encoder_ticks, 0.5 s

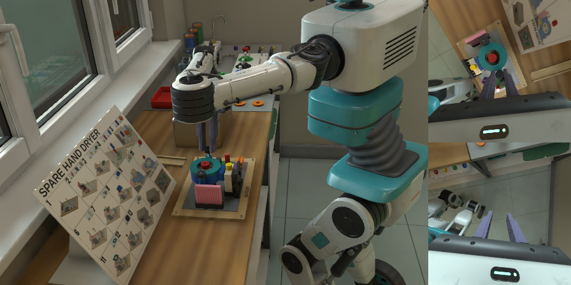R joints 85 80 -67 127 -80 105 -147, 330 -341 211, 0 0 -100, 26 -96 0, 40. L joints 106 82 -108 135 88 -94 160, 300 352 129, -4 12 -99, 95 30 0, 22. Torso joints 314. Base. Camera -516 1074 764, 64 -59 -50, -71 -70 -8
3012,2960,1287,3494,1140,3238,372,40,3254,2978,823,3579,3048,976,3867,22,314,0,0,2048

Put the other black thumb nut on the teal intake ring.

3012,2960,1287,3494,1140,3238,372,40,3234,2986,816,3590,3013,997,3769,15,314,0,0,2048
